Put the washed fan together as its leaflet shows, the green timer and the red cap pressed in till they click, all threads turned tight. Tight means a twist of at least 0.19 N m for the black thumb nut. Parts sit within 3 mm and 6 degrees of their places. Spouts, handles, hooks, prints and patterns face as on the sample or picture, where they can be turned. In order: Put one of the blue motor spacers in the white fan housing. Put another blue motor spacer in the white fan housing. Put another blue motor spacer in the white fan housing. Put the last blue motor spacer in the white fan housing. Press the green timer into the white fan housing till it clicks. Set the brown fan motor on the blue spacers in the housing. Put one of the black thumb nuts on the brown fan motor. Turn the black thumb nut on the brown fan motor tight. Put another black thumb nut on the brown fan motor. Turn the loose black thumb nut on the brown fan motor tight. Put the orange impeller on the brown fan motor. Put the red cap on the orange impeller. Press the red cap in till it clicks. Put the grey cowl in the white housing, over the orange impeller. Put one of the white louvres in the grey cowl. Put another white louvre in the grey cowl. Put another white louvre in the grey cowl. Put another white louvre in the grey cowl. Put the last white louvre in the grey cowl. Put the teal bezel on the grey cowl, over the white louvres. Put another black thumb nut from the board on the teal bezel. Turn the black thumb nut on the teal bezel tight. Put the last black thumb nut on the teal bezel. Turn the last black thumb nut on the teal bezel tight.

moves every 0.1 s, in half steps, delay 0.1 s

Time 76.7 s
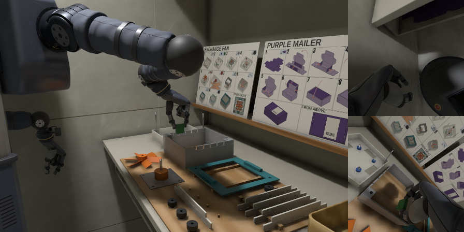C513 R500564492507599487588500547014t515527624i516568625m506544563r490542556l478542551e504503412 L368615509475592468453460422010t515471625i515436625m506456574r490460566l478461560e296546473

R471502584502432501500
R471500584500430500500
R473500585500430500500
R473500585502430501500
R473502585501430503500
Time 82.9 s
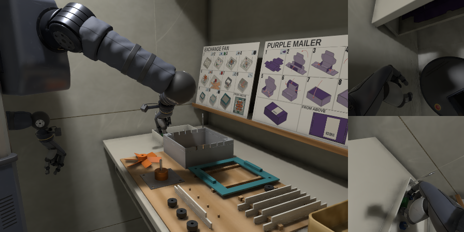C513 R483591546515599507459500591010t514533623i515573624m506545563r490543556l478542551e501525445 L368615510475592468453460422010t515471625i515436625m506456574r490460566l478461560e296546473

Rt507542474i511445470
hold
Rt505536479i509448476m500501500l500500499
Rt504530485i508454482m500501499r499500499l500501499
Rt502523490i506461488m500501498r499501498l500501498
R500496500t501516494i504468492m500501497
R500494500t501510497i503477496r500501498l500501498
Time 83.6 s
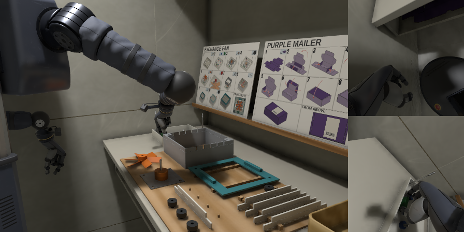C513 R483590546515599507459500591011t515533623i515573624m506546562r490544555l478542550e501525445 L368615509475592468453460422010t515471625i515436625m506456574r490460566l478461560e296546473

R500494500t500507498i501490498l500500499
R500494500t501506499i502493499m500499502r500500501l500499501
Rt500505499i501495499m500499503r500499502l501499502
Rt501504499i501495499m500498505r500499504l501498503
Rt500504499i500496499m500499505r500498504l501499504
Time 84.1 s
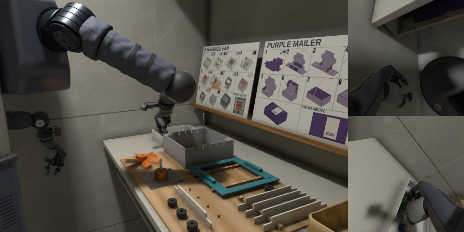C513 R483589546515599507459500591016t514526624i515569625m506545561r490544555l477542550e501524445 L368615510475591468453460422010t515471625i515436625m506456574r490460566l478461560e296546473

Rt500503499m500499505r500499504l501499504
Ri500497500m500500504r500499504l501499503
Rm500500504r500499503l501499503
Rt500503500r500499503
Rm500500503
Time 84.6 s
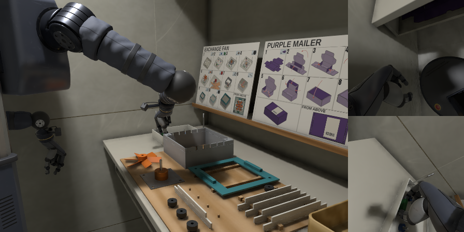C513 R483589546515599507459500591016t514525624i515570626m506544568r490541561l479540555e501524445 L368615510475592468453460422010t515471625i515436625m506456574r490460566l478461560e296546473

R500492500t500501500i500498500m500500501r500500501
R500478500t500500499i500499500m500500499r500500499l500500499
R500462496t500499500i500501500m500500498e513478496
R500444491t500497500i500503500
R501438476t500494500i500506499m500500502r500500501l500500501
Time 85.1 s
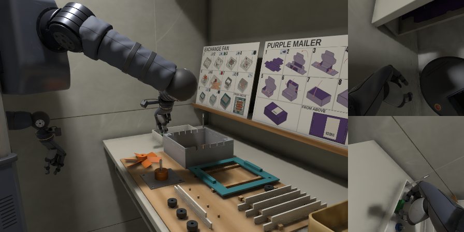C513 R483585546515599507459500591016t514525624i515569626m506544569r490541562l479540556e503522445 L368615510475592468453460422010t515471625i515436625m506456574r490460566l478461560e296546473

R500444446t501495500i500504500m500499503r500500502l500500502
R501452422m500500505r500499503
R502456411r500500502l500500502
R500462420r500500502
R499476439r500500502l500500502
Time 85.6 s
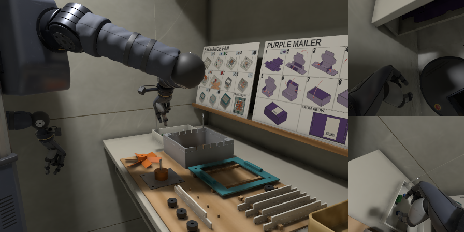C513 R483570530515599507459500591024t515520624i515575626m506543573r490540564l478540557e507511429 L368615509475591468453460422010t515471625i515436625m506456574r490460566l478461560e296547473

R500494464m500500501
R501512485
R502518496l501499501
R500512500
hold
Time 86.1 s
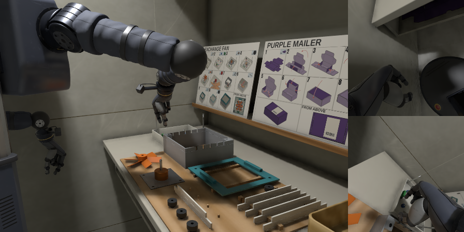C513 R484569521515599507459500591024t515519624i515575626m506544574r490540566l478540559e507505421 L368615510475592468453460422010t515471625i515436625m506456574r490460566l478461560e296547473

hold
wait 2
Ri500501500
Rt500494501i501508501m499501509
Rt500483501i502518501m498511531
Rt500473499i506526499m499540547
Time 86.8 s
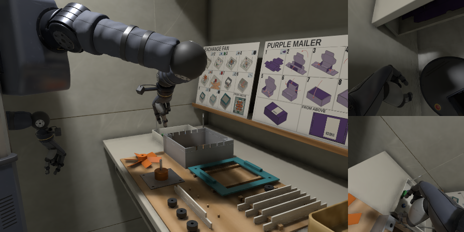C513 R483569521515599507459500591029t515517625i516579627m506544579r490540566l479539560e507506421 L368615509475592468453460422010t515471625i515436625m506456574r490460566l478461560e296547473

Rt500474497i504523497m499553541
Rt500483497i506514497m501546521
Rm502528504
Rm501515500
hold
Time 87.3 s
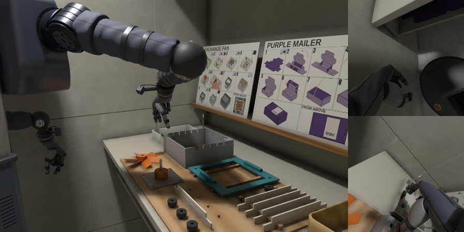C513 R483569521515599507459500591096t515488623i523605624m506600626r490540566l479539560e507506421 L368615509475592468453460422010t515471625i515436625m506456574r490460566l478461560e296547473

hold
hold
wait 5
R500496500t500502501i500499501m500499500
R500482500t500516502i500487502m500491500
R501470498t500518501i500484501m500488499
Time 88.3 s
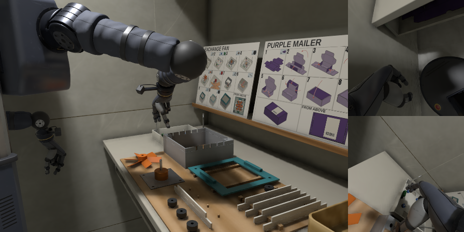C513 R483569521515599507459500591096t515489623i523605624m506606626r490540566l479539560e507505421 L368615509475592468453460422010t515471625i515436625m506456574r490460566l478461560e296547473

R505468489500504500500t500515501m500489500
R514474476500508500500t500510500i501491500m500489500
R531486446498516504500i501496500m500488500
R545498420499526506500i500495500
R553500399499534506500i500496500
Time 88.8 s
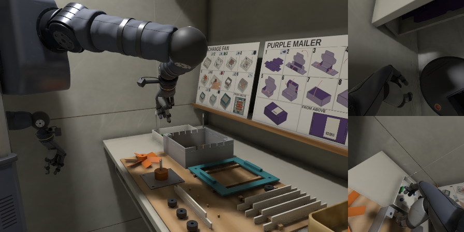C513 R489562512514599505468500595062t515509625i524587626m506587625r490540566l479539560e506498414 L368615510475591468453460422010t515471625i515436625m506456574r490460566l478461560e296547473

R556500389498540508500t500501500i499500500m500501500l500500499
R553500386498550508500t500502500i500501500m500501500r500500499
R546500386498560508500t501500500i500499500m501499500e450406439
R531500393499564506500i500499500e444436438
R522498403502566505500t500499500i500498500m500498500e440466441
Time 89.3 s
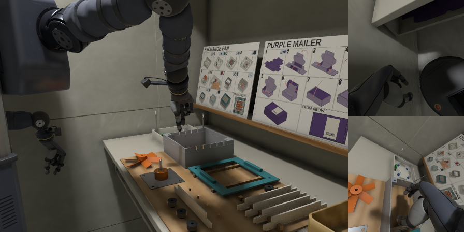C513 R502562481507600499514500599058t515511625i524584626m506584625r490540565l479539559e496471394 L368615510475591468453460422010t515471625i515436625m506456574r490460566l478461560e296547473

R514500411502570505500r500500501l500500501e438486440
R510502413502572505500e436498441
R507502414502572505500
R505504415503570504500
R491516428501560503500
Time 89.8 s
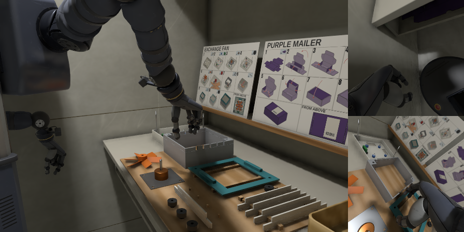C513 R505563456502600499573500569058t515510625i524583626m506583625r490540566l479539560e478466377 L368615509475592468453460422010t515471625i515436625m506456574r490460566l478461560e296546473

R472532448501548503500
R447554476502532501500
R427570499500516500500e542552519
R425570512499506502500e587538555
R435562514e606532582
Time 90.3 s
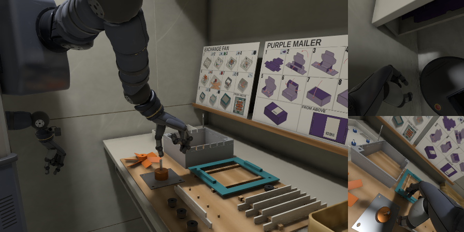C513 R492575448501600500591499542058t515510625i524583626m506583625r490540566l479539560e474476373 L368615509475592469453460422010t515471625i515436625m506456574r490460566l478461560e296546473

R459550511e590528579
R482536504e556524557
R494518499500500500500e529512530
hold
R500500500
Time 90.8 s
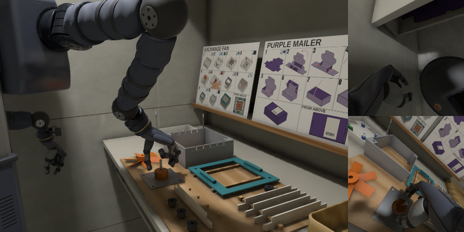C513 R485585450500600500591500541058t515510625i524583626m506583625r490540566l479539560e494482390 L368615509475592468453460422010t515471625i515436625m506456574r490460566l478461560e296546473

hold
hold
hold
hold
R500506500
R500514500t500504500i500496500m500496500
